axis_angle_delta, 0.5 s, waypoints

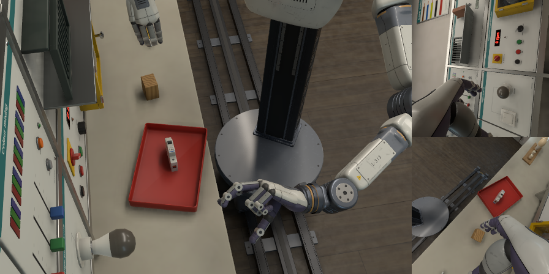R 291 -326 249, -43 -19 -88, 67 59 -45, 96, tips 15 -12 123, 21 106 124, 4 106 125, -13 107 122, -28 104 102. L 767 105 243, 85 -46 -24, 20 72 -66, 92, tips 15 7 124, 24 -101 125, 6 -100 125, -10 -41 66, -22 -39 60. Base. Camera 1262 231 1225, -55 -22 -81, -38 93 0

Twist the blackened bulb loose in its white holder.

right position: 0.0 -0.1 0.0; rotation: -0.60 0.69 0.41 0.1
left position: 0.0 0.0 0.0; rotation: 0.20 -0.03 0.98 0.1; gripper: 9.2; thumb: 0.0 0.1 0.0; index: 0.0 0.0 0.0; middle: 0.0 0.0 0.0; ring: 0.0 0.0 0.0; little: 0.1 0.0 0.1
base: 8.7 5.4 -12.7
